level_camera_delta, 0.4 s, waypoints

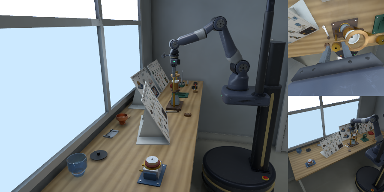R 213 358 1590, 0 100 0, 17 0 99, 37. Base. Camera 1420, -1 31 95, 100 4 0

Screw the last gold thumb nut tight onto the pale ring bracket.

R500500499500500500463 B500500500
